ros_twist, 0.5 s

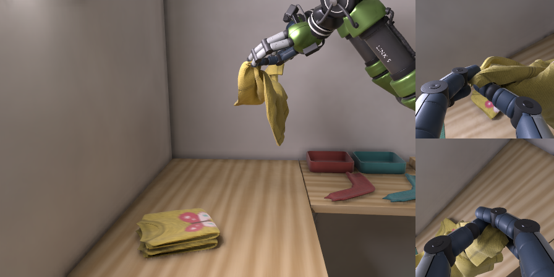R 611 -131 439, 68 -4 -73, -41 -85 -33, 0, tips 0 -1 144, 12 -2 145, -12 7 147. L 602 165 439, 89 -5 -46, -25 -88 -40, 0, tips 0 -5 142, 12 -13 151, -12 -24 144. Base. Camera 443 1049 467, 31 -93 -23, -95 -31 -3

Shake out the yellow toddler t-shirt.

right_twist: {linear: {x: 0.025, y: -0.055, z: -0.025}, angular: {x: 0.00, y: -0.08, z: 0.00}}
right_gripper: {position: 0.000}
right_thumb: {thumb_x: 0.000, thumb_y: 0.000, thumb_z: 0.000}
right_index: {index_x: 0.000, index_y: 0.000, index_z: 0.000}
right_middle: {middle_x: 0.000, middle_y: 0.000, middle_z: 0.000}
left_twist: {linear: {x: 0.036, y: 0.015, z: -0.024}, angular: {x: 0.01, y: -0.05, z: 0.00}}
left_gripper: {position: 0.001}
left_thumb: {thumb_x: 0.000, thumb_y: 0.000, thumb_z: 0.000}
left_index: {index_x: 0.000, index_y: 0.000, index_z: 0.000}
left_middle: {middle_x: 0.000, middle_y: 0.000, middle_z: 0.000}
cmd_vel: {linear: {x: 0.000, y: 0.000}, angular: {z: 0.000}}
